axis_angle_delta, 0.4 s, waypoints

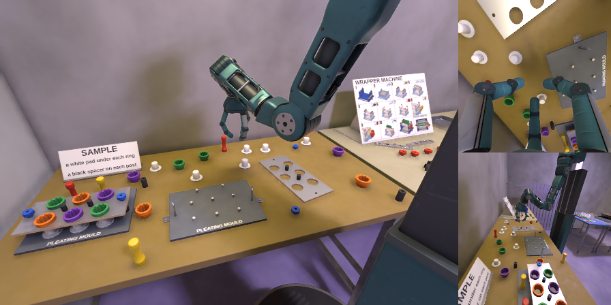R 465 -2 181, 0 1 -100, -34 94 1, 36, tips 0 -29 151, 22 13 150, -22 13 150. Base. Camera -123 413 511, 74 -47 -49, -55 -83 -3

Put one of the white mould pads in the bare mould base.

position: 3.8 -6.1 -12.0; rotation: -0.07 -0.07 0.99 3.2; gripper: 4.9; thumb: 0.0 -0.4 0.1; index: 0.7 0.4 0.2; middle: -0.7 0.4 0.2
base: 0.0 0.0 0.0
